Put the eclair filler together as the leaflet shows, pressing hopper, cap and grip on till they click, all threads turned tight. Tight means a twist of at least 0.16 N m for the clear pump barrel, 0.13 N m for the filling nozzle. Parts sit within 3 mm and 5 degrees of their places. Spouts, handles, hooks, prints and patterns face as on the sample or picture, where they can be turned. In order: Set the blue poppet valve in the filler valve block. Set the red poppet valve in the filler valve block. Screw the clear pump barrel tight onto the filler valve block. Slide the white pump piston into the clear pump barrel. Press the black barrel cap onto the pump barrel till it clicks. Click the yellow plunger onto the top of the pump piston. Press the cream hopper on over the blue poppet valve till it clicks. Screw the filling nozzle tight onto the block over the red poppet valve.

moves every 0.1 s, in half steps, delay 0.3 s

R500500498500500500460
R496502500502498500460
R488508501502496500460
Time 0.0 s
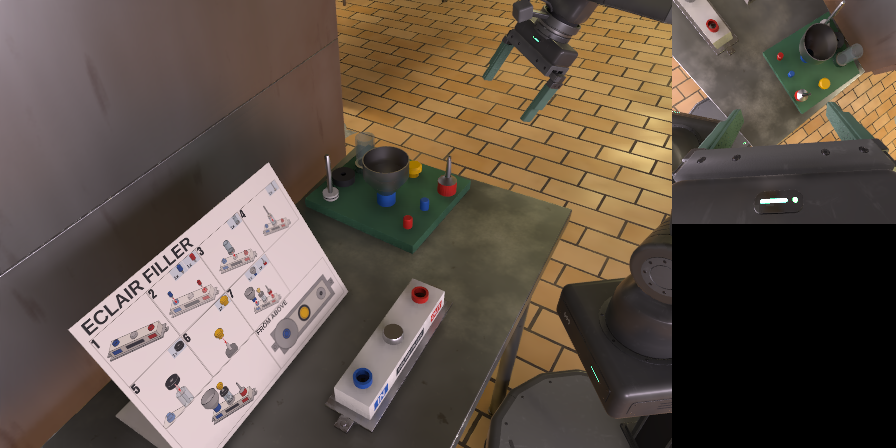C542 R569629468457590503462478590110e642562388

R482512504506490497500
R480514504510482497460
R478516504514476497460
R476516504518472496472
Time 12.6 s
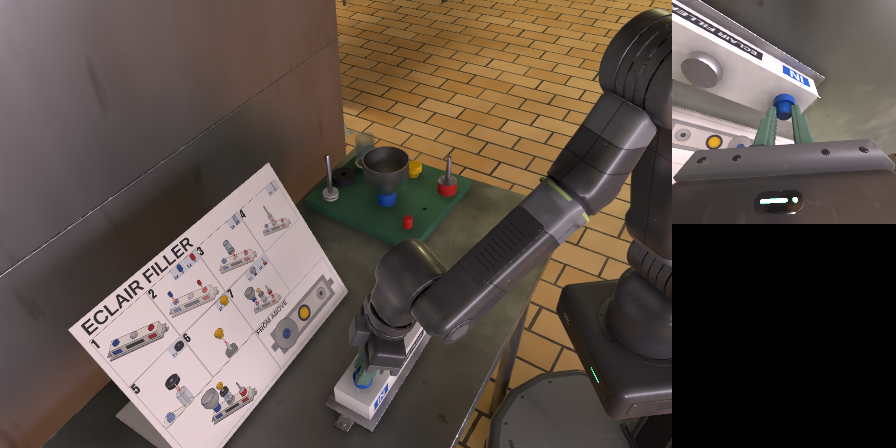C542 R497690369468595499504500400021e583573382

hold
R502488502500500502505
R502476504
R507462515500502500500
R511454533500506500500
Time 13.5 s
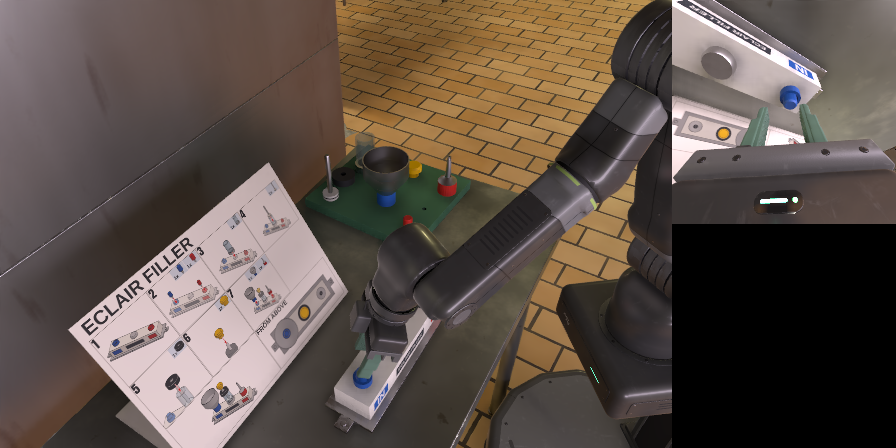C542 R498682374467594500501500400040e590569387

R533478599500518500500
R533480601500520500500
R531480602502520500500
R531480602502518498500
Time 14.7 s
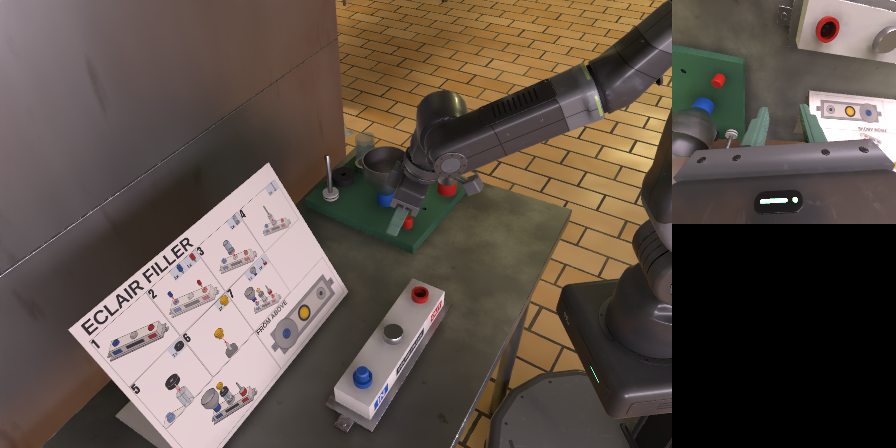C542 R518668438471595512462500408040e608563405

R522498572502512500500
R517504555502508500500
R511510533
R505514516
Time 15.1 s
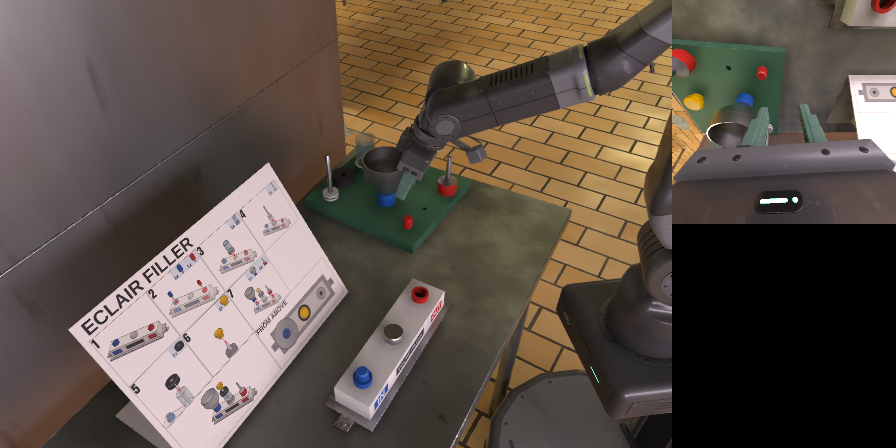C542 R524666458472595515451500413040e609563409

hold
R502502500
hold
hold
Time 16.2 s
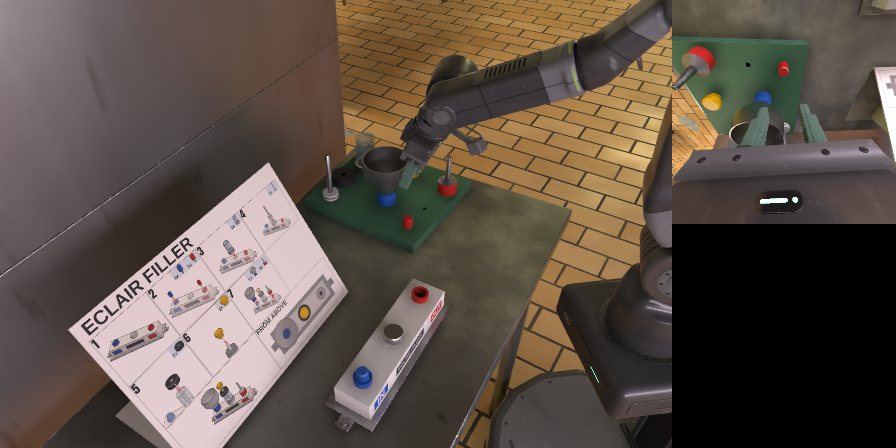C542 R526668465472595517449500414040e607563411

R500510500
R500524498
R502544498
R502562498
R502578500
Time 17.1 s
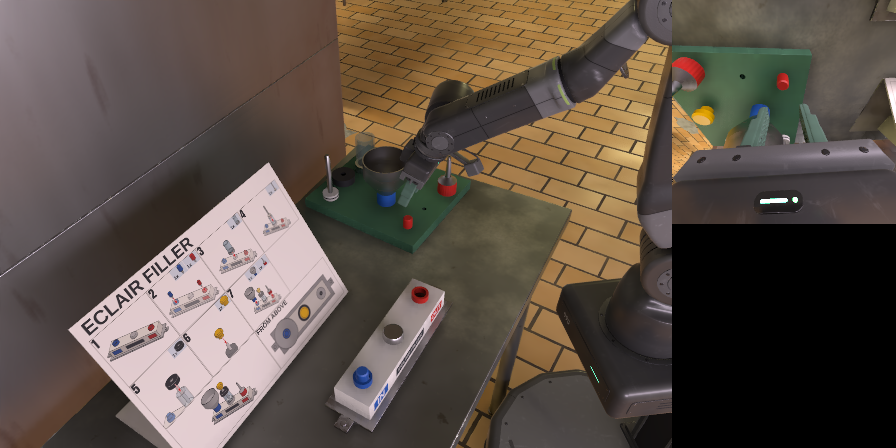C542 R525684464472595517449500414040e596567415

R502524500
R502510500
hold
hold
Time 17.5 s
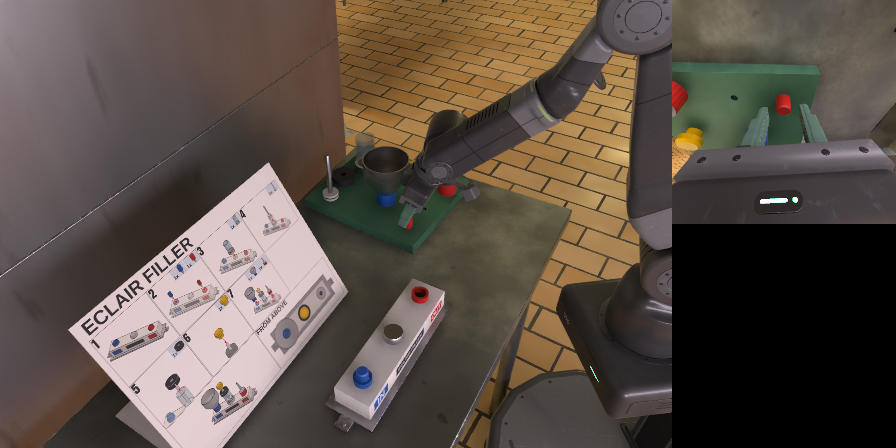C542 R525695464472595517449500414040e589570418

R502498498
hold
R502498498500500500476
hold
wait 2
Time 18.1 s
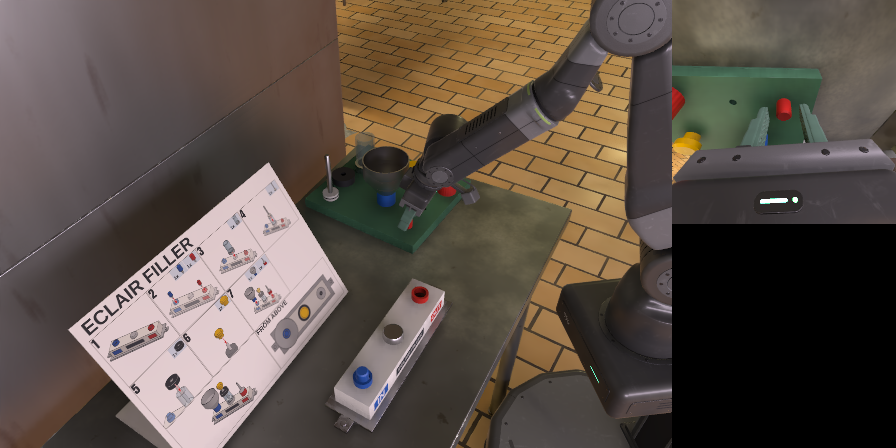C542 R526696464472595517449500414040e589570418

hold
hold
hold
hold
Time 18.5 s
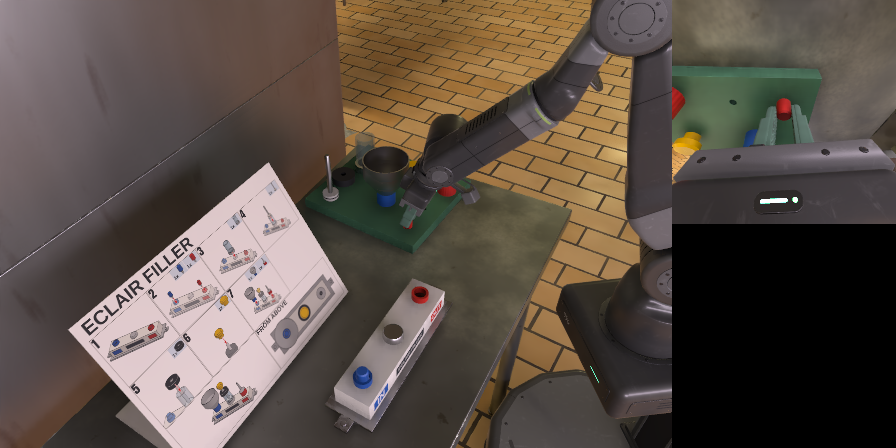C542 R526696464472595517449500414019e589570418

R500490500
R500476498
R501458490
R502446474500496500500
R501446442500490500500
R500454414500484500500
R501464398500482500500
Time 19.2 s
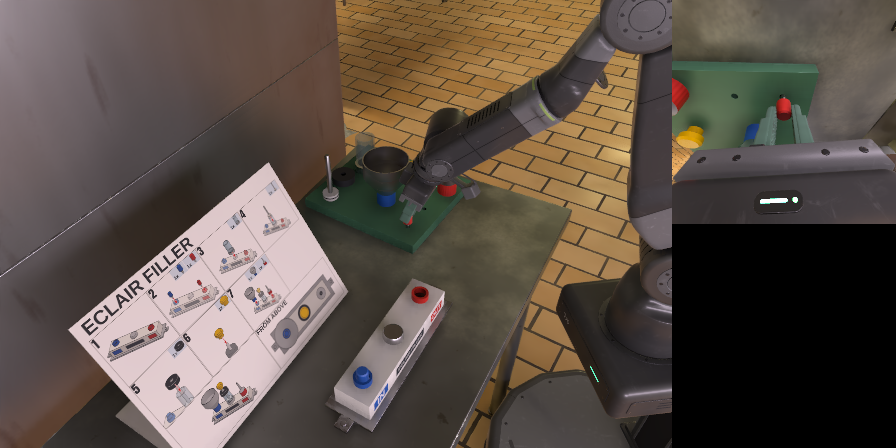C542 R525690463472595517449500414019e595567415

R501472394498482500500
R500478392498480500500
R498482392500480500500
R499486396500482500500
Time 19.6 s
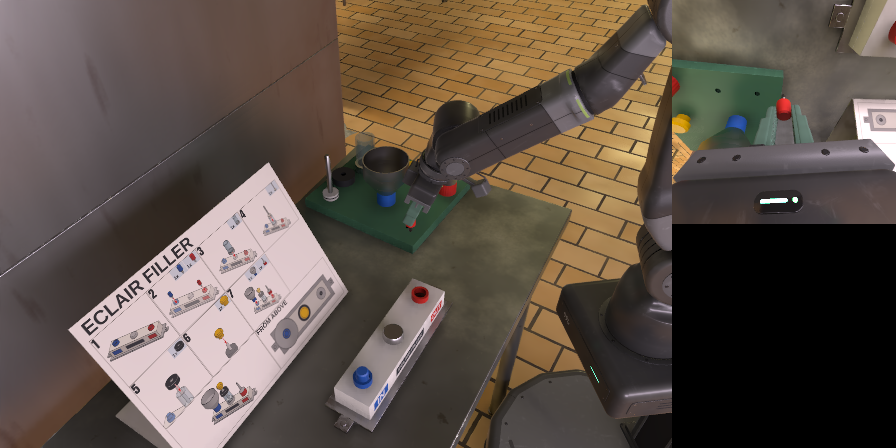C542 R525680445471595514459501409019e606563406

R500492404498484500500
R501500420498486500500
R499506438498490500500
R499512462
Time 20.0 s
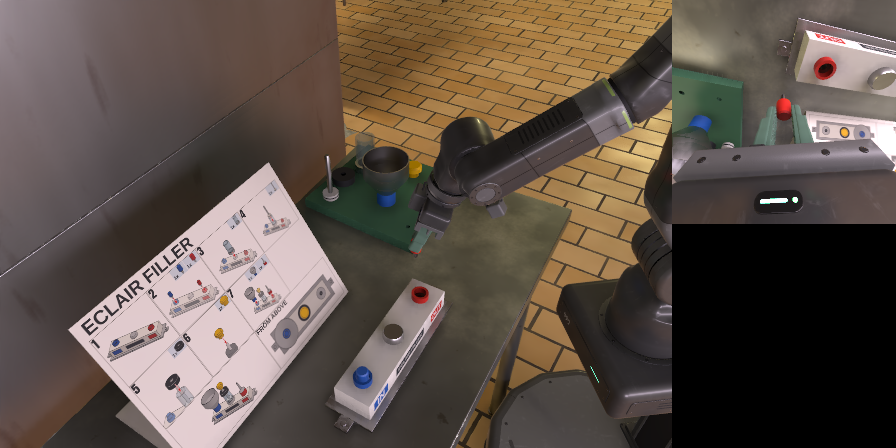C542 R525677422469595510472501404019e613562401

R500514480
R501508492500498500500
hold
hold
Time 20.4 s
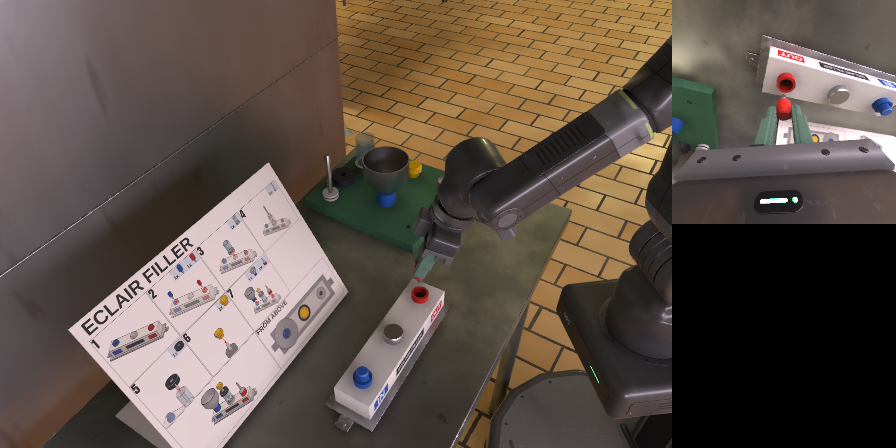C542 R525679411469595507478500403019e612562400

hold
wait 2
R500500502
hold
hold
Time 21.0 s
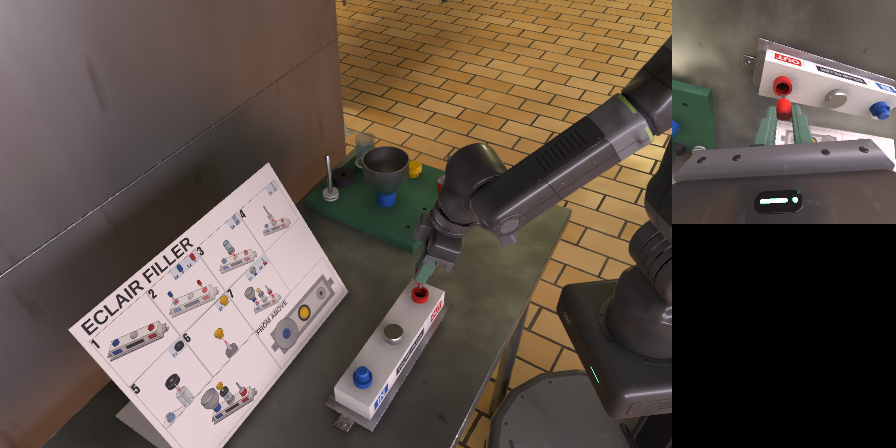C542 R525679410468595507478500402019e612562399

hold
R502510500
R502522500
R502530500
R502532500
R502530500
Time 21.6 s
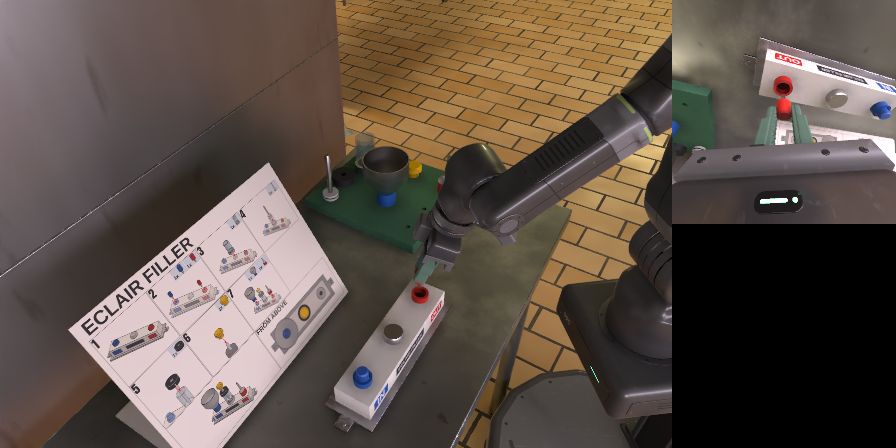C542 R525681411468595507478500402019e610562399

R500526500
R500520500
R500516500
R502510500
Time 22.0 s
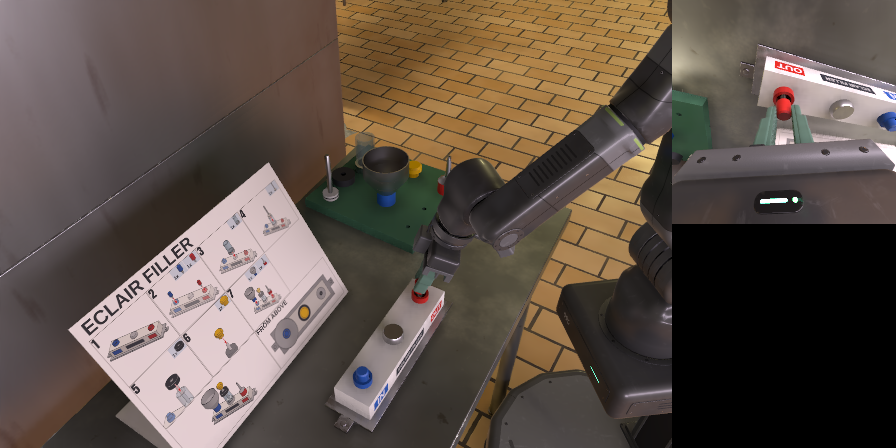C542 R525687410469595507478500402019e604564398

hold
hold
R500500500500500500516
hold
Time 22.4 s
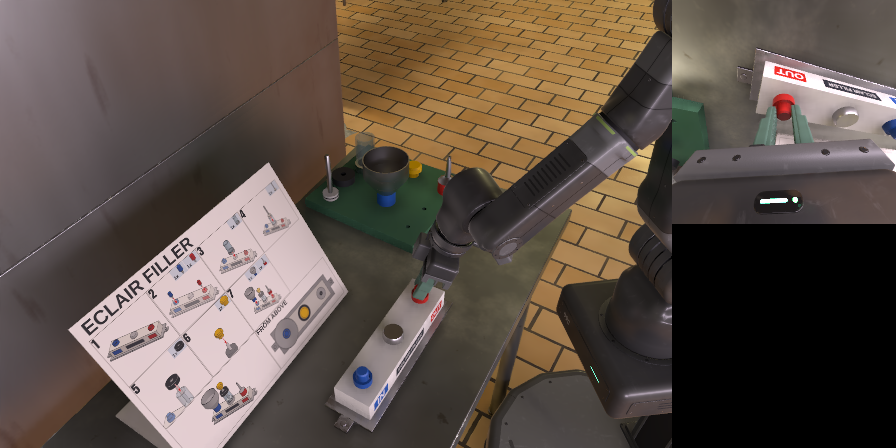C542 R525690410468595507478500402019e602564398

hold
hold
R502500500
R502500500
hold
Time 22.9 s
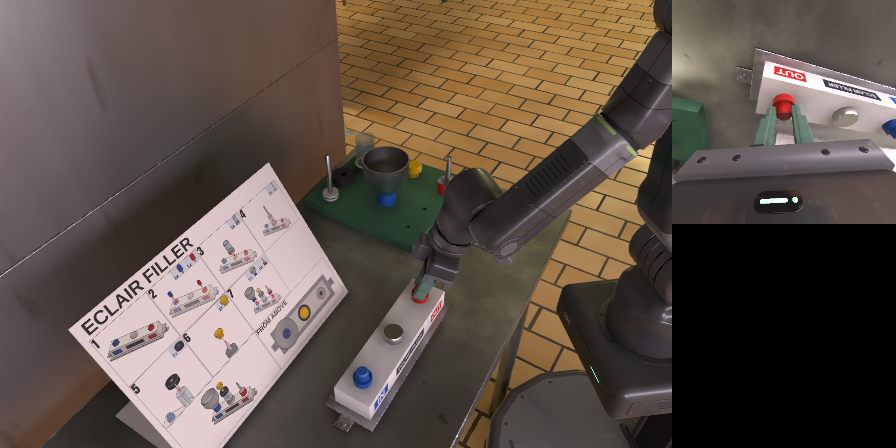C542 R525690410468595507478500402035e602564398

hold
R500488500500500500529
R500476500
R502456502
R501438508500496498500
R498422524502490496500
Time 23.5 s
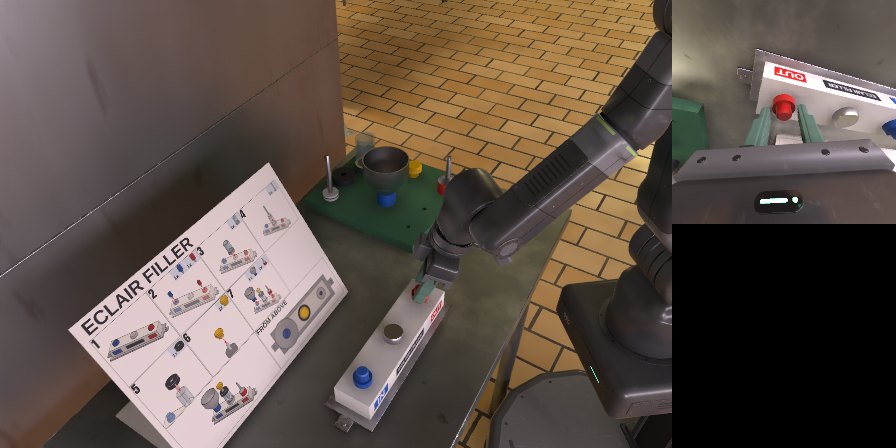C542 R525689410468595507478500402035e604564398

R494418545503486492500
R490432569503484490500
R485452586503484490500
R483472598503484490500
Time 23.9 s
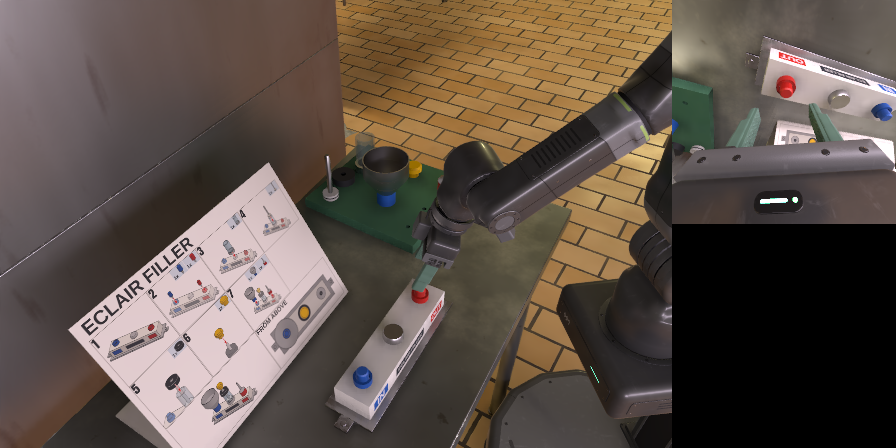C542 R525675414470595506483501401064e615562401

R483486602503482490500
R483494604503482492500
R483496604503484492500
R483498604503484492500
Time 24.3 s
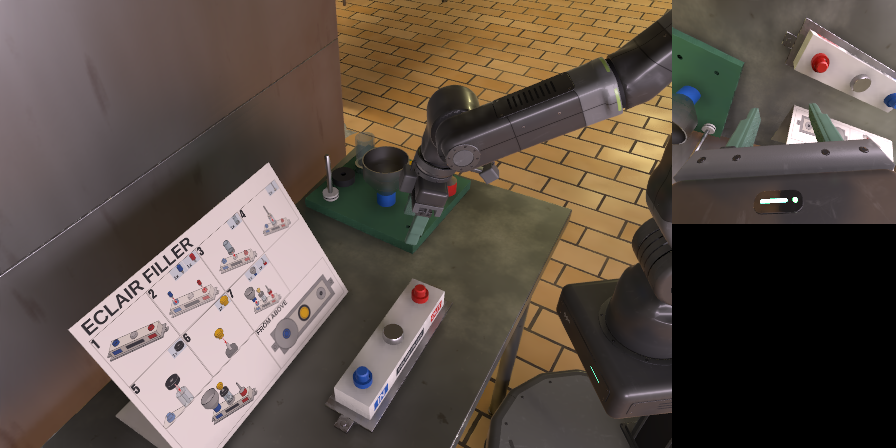C542 R521666433477597505496504400064e609563405

R483498604503482490500
R485498604503482490500
R483496604501482492500
R483496602501482492500
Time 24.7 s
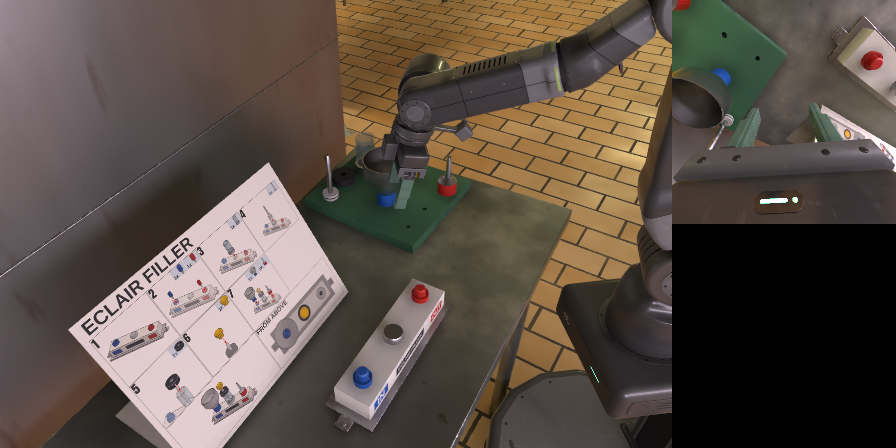C542 R517665455482598503509505401064e598566413

R485496602501484492500
R485498602501484492500
R485498604501482492500
R483498602501482492500
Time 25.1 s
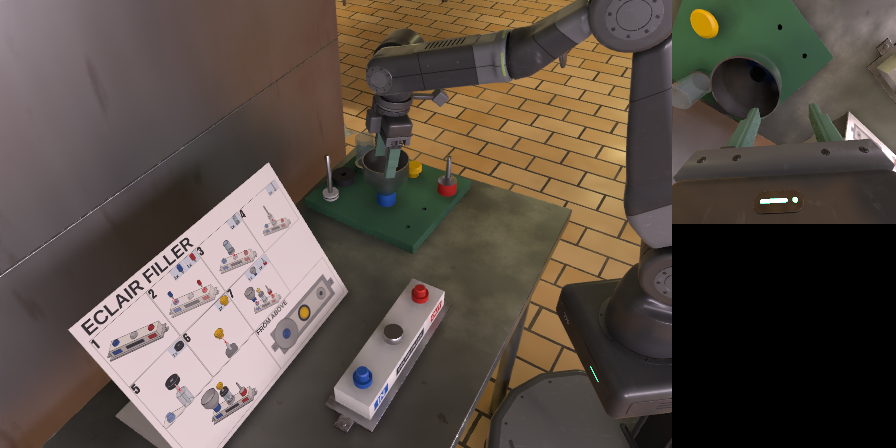C542 R513665478489599502523504403064e586572425

R485500600501482492500
R486508596499484492500
R487516585499486494500
R490524567500490496500
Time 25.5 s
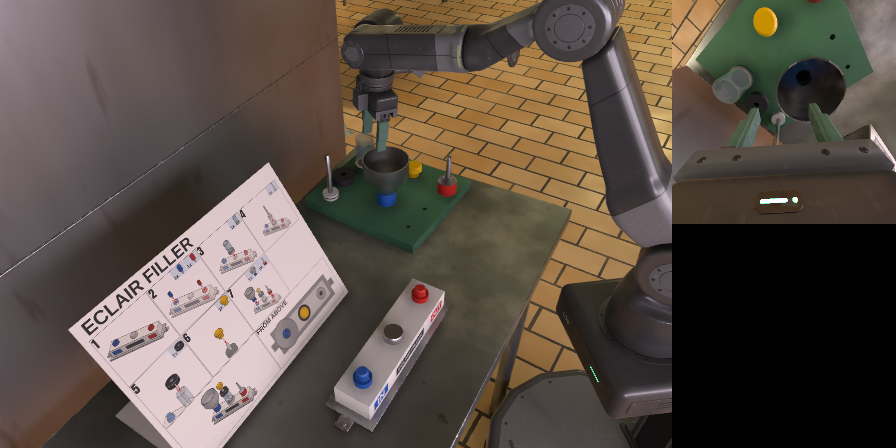C542 R509665500495600501536502407064e575583439

R494528545502494498500
R498526522
R501518506
R500508500500500500500
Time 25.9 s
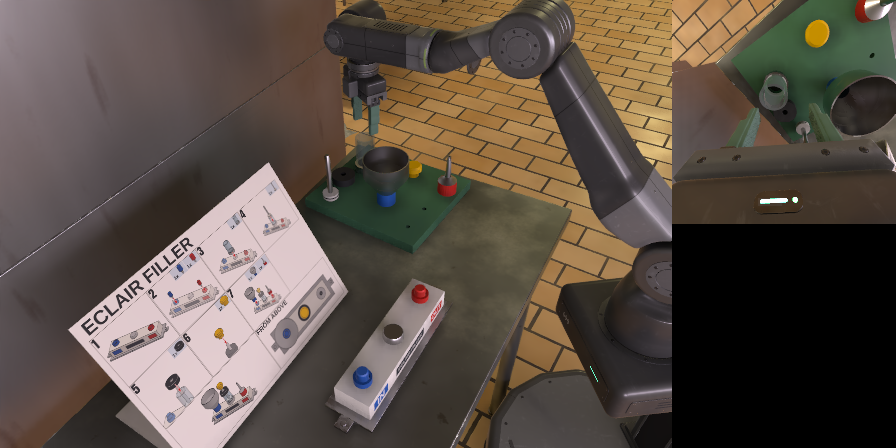C542 R507669517500600499544499410064e567594450

hold
hold
hold
hold
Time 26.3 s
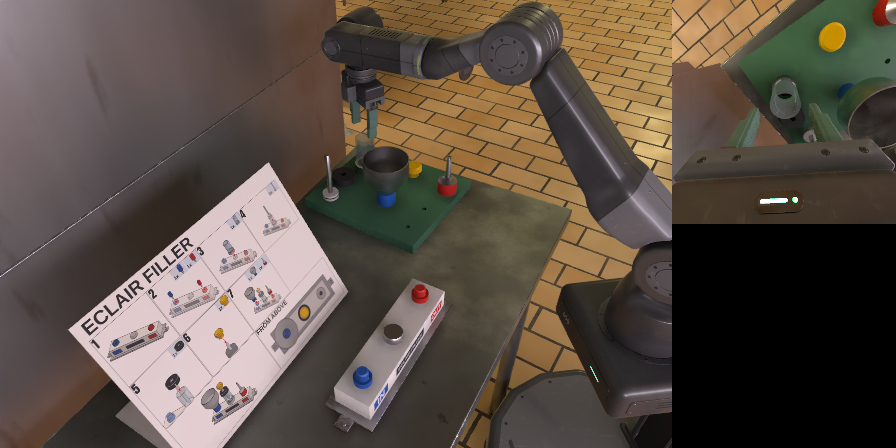C542 R506673519500600500545500411064e566596451

hold
R504496498
R504496496
hold
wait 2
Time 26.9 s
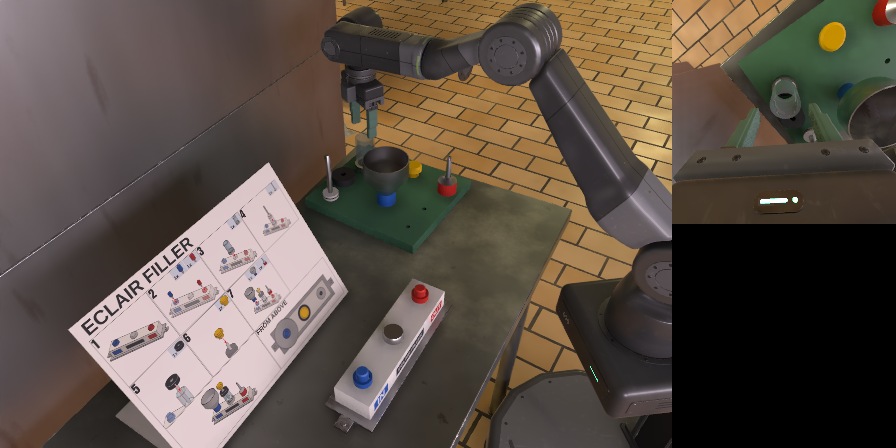C542 R506672519500600500545500411064e567596451

R504506498
R504518498
R504536498
R504548498
R504550498
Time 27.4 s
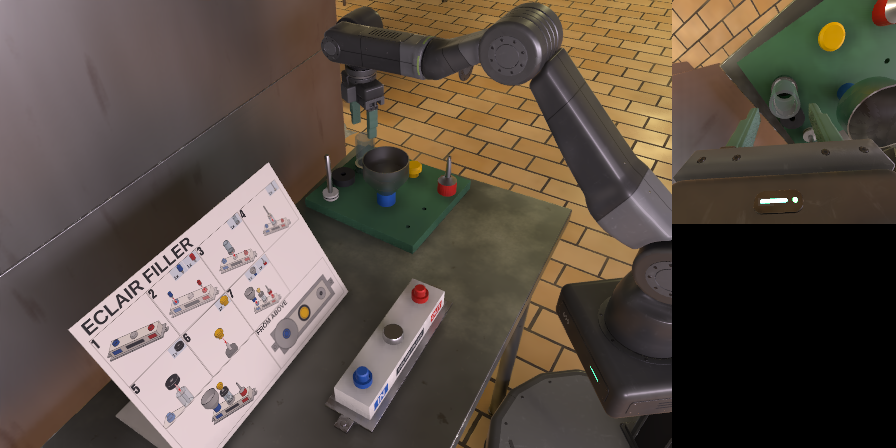C542 R506674519500600500545500411064e567596451

R502544498
R502530498
R502518498
R502506498
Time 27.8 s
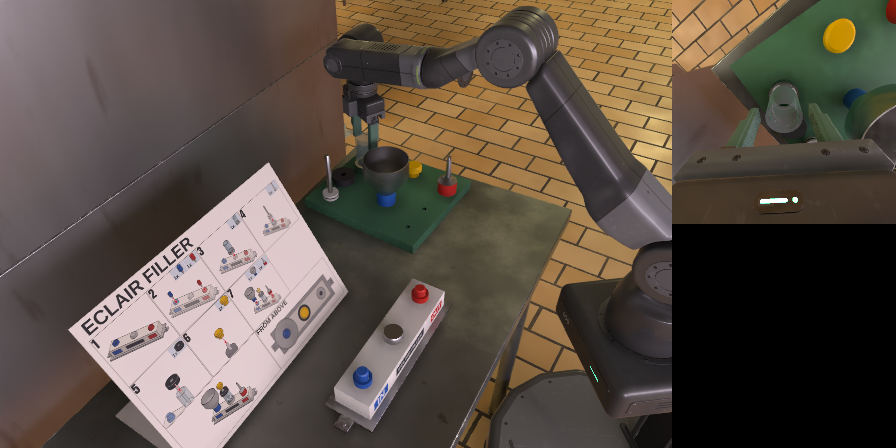C542 R507684519500600500545500411064e565598452

hold
hold
R502498498500498500476
hold
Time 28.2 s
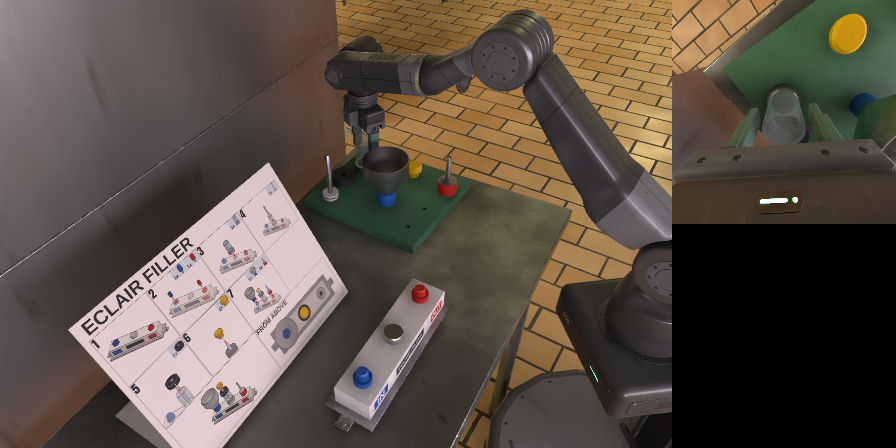C542 R506687519500600500545500411064e564599453

hold
hold
hold
hold
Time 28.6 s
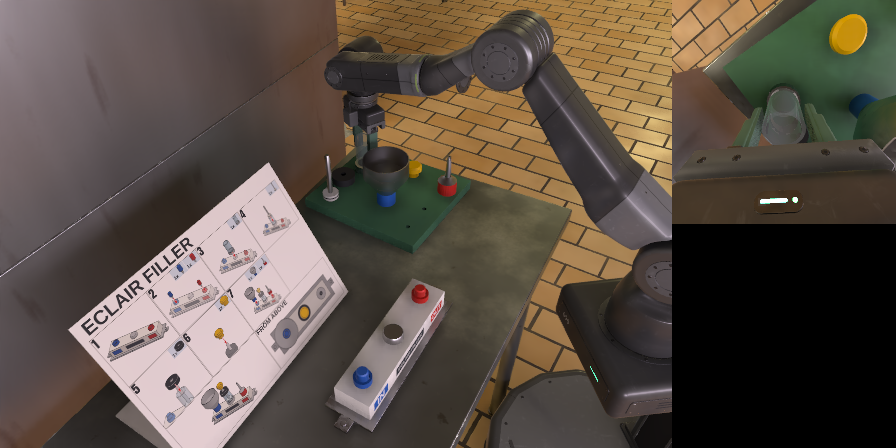C542 R506688519500600500546500411045e564599453

R502498498502500500493
R502498498502500500504
hold
hold
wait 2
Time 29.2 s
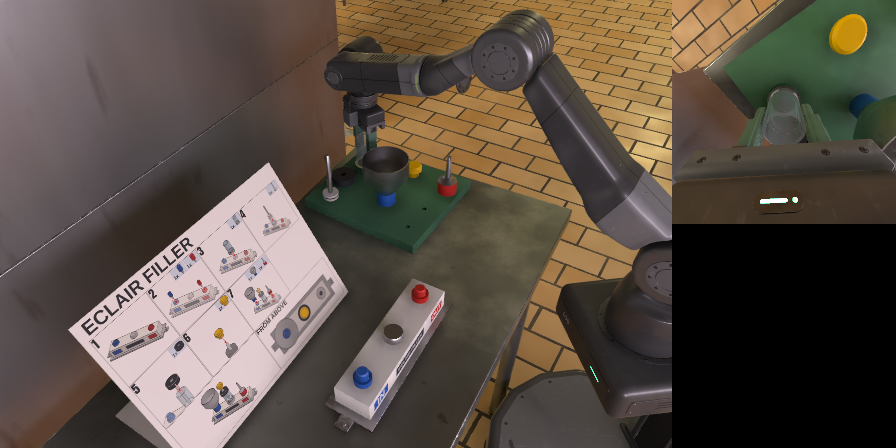C542 R506687519500600500546500411046e564599452

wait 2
R502488500
R502474500
R504450498500496502500
R504428498500490502500
R502408498500480500500
R502398498500470500500
